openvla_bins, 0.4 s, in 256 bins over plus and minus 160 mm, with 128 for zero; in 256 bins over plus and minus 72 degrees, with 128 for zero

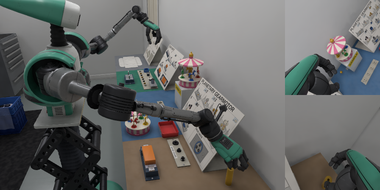R 344 252 829, 30 75 59, 63 31 -71, 40, tips 15 19 124, 24 74 126, 6 74 125, -10 40 66, -21 39 60. L 69 -335 1398, 5 90 44, -96 -9 28, 21, tips 14 -28 125, 23 -64 126, 7 -65 125, -10 -40 66, -21 -39 59. Base. Camera 1512, -4 -90 -43

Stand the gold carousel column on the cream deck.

124 154 142 128 128 128 105 128 128 128 128 128 128 128 128 128 128 128 128 128 128 128 128 128 128 128 128 128 58 128 128 128 128 128 128 128 128 128 128 128 128 128 128 128 128 128 128
